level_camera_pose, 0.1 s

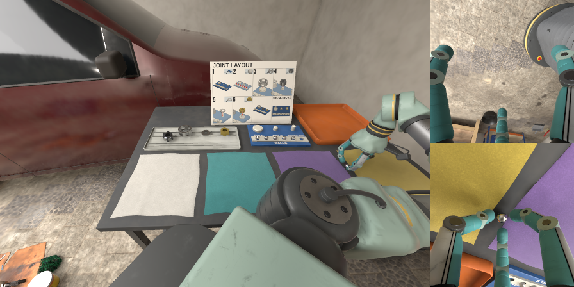R 511 459 398, 0 100 0, -100 0 -3, 27, tips 0 -21 147, 19 11 147, -19 11 147. L -490 315 -198, 0 100 0, 62 0 79, 142, tips 0 82 147, 71 -41 147, -71 -41 147. Base. Head -52 42. Camera 485, 0 67 74, 100 0 0
R628615349500600500400500497027t500500500i500500500m500500500 L378579201500600500562500579142t500500500i500500500m500500500 B500500500 E500500

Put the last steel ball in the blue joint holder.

R628617349500600500400500497028i499499500
